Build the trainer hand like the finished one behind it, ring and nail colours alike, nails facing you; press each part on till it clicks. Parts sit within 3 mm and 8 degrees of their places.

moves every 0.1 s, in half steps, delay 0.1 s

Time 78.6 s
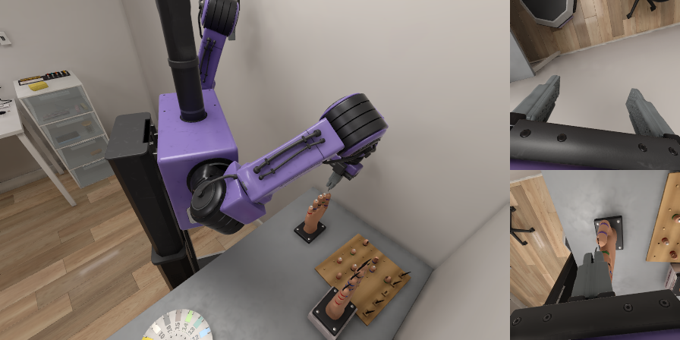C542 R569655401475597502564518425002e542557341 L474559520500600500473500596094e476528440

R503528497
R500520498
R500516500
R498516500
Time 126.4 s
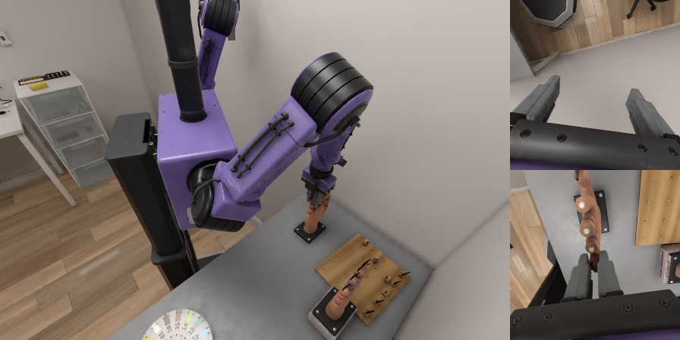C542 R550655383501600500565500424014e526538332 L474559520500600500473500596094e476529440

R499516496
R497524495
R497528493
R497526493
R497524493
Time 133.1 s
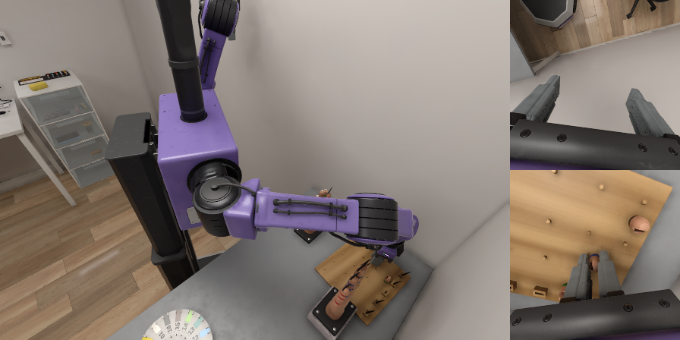C542 R608701354500600500547500588015e554593318 L474559520500600500473500596094e476529440

R457406525500560500500
R433390540500578500500
R412380552500590502500
R398376559500596502500
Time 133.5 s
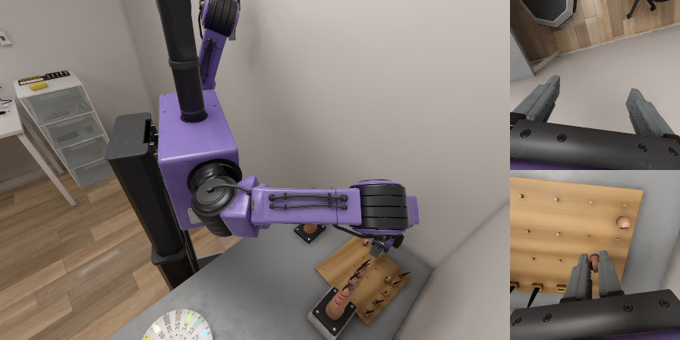C542 R603689357501600500568499574015e552580316 L474559520500600500473500596094e476529440

R391376563500598502500e451380509
R387380564500600502500e445384516
R384384568500600502500e437390523
R382386569500602502500e433398524
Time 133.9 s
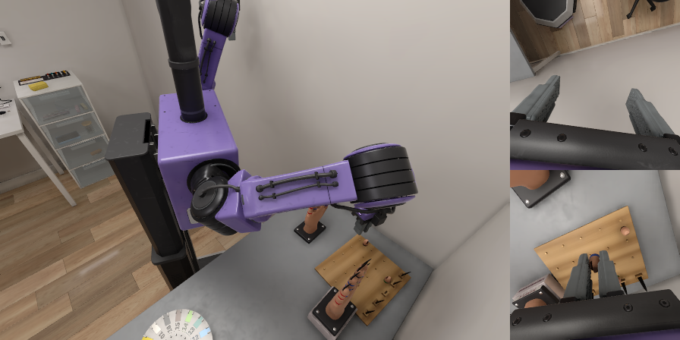C542 R587669366501600500595499530015e545561317 L474559520500600500473500596094e476529440

R382388569500604502500e428404529
R382392569500606502500
R384400568500608502500
R398420561500602502500
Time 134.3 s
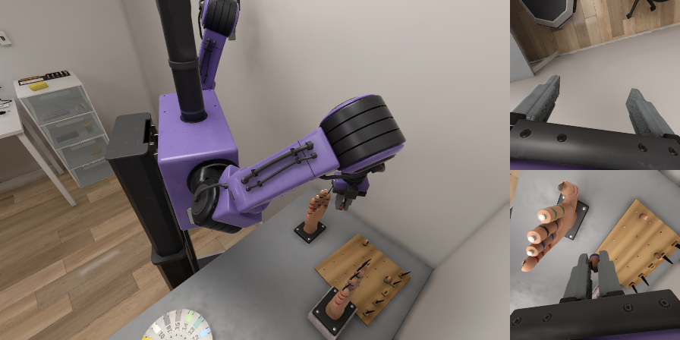C542 R569652377501600500597499476015e534545320 L474559520500600500473500596094e476529440

R417444549500590502500e441450536
R448474531500568502500
R471498518500544500500
R490508508500524500500
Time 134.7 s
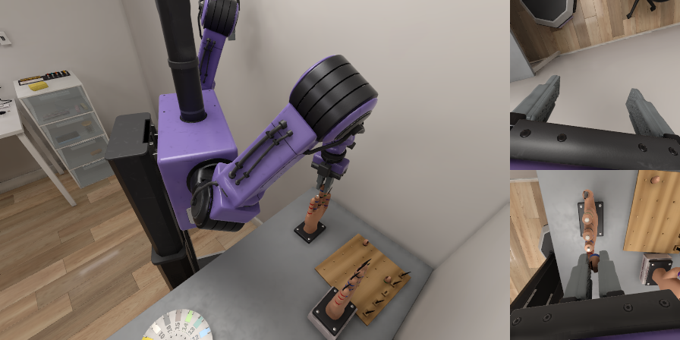C542 R555641385500600500573500431015e524536326 L474559520500600500473500596094e476529440

hold
hold
hold
hold
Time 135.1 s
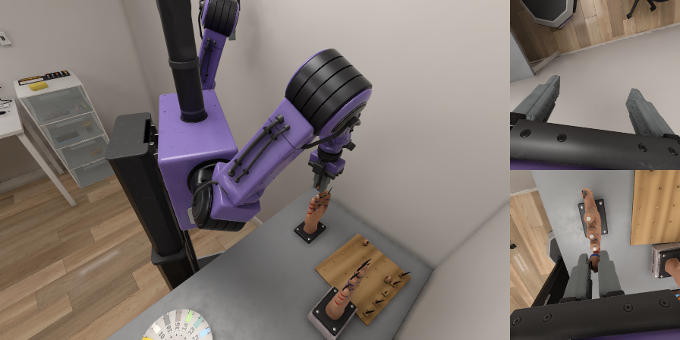C542 R554642386500600500565500424015e523536328 L474559520500600500473500596094e476529440

R500516500
R502532502
R502540500
R502536500
R502528500
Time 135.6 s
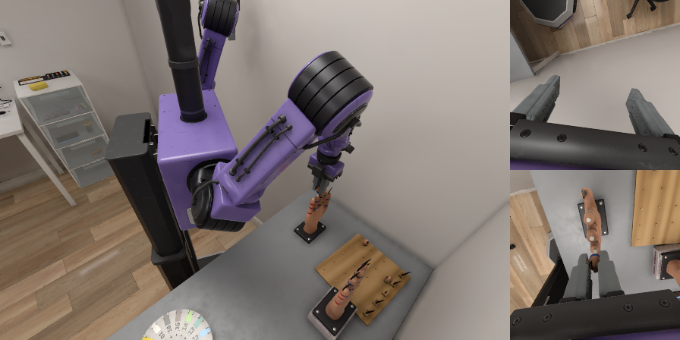C542 R554646387500600499565499424015e525537329 L474559520500600500473500596094e476529440

R500524500
R500520498
R498516498
R498514498
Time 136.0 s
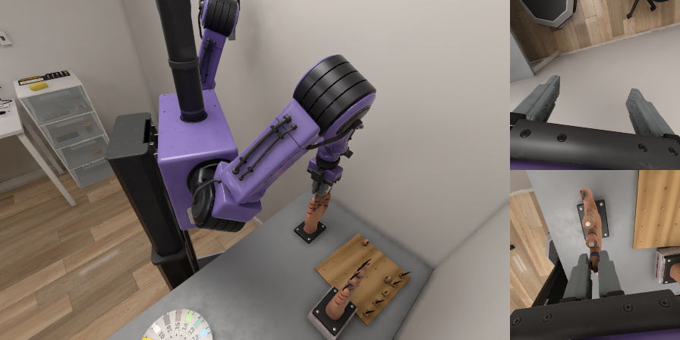C542 R554650387500600500565500424015e527538331 L474559520500600500473500596094e476529440

R500512498
hold
hold
R499518496
R497526495
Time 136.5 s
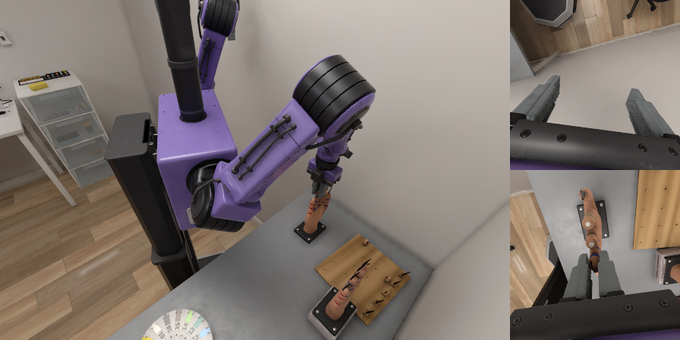C542 R554650387501600500565500424015e527539331 L474559520500600500473500596094e476529440

R497530493
R497530493500500502500
hold
hold
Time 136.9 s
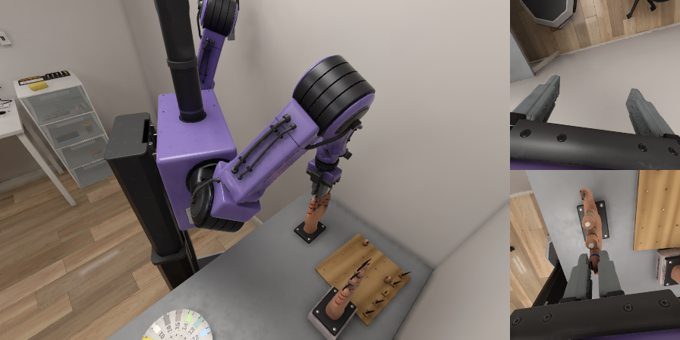C542 R554651387501600500565499424015e528539331 L473559520500600500473500596094e476529440

R498514498
R500504500
R500500500
R500496500
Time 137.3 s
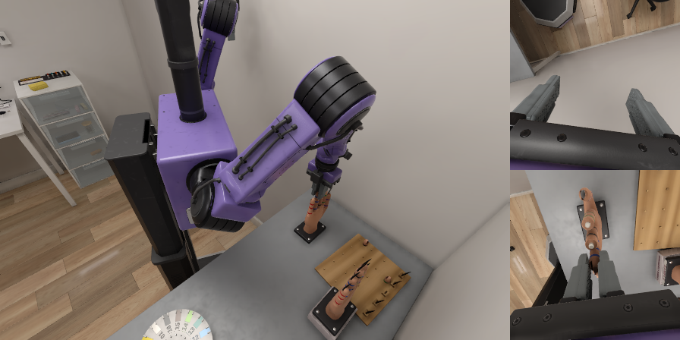C542 R554651387501600500565500424015e528539331 L474559520500600500473500596094e476529440

hold
hold
hold
R500500500
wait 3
R498500500500500500513
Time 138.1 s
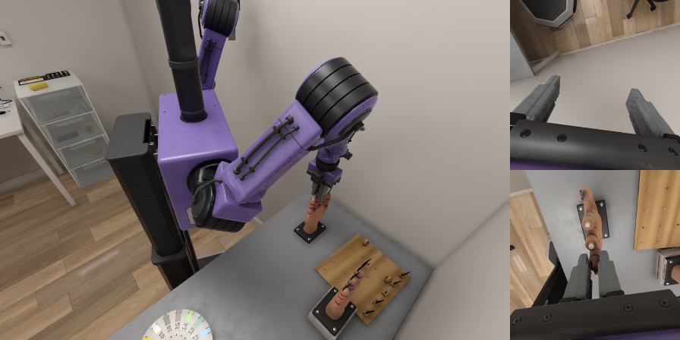C542 R554651387500600500565500424015e528539331 L474559520500600500473500596094e476529440

hold
hold
R500500500
R500498500
R500482500
